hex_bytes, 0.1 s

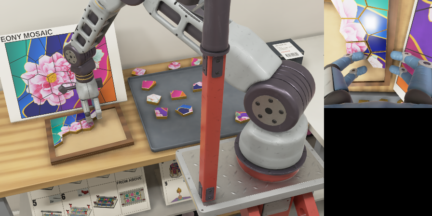R -279 875 1063, 0 100 1, -32 -1 95, 55, tips 18 -37 134, 18 34 134, -18 34 133, -18 -34 133. Base. Camera 903, -2 63 78, 100 4 0

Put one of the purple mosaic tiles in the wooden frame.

76C7EB7CA7FE7FC77F92D7FE8187F9800800800800800800800800800800800800
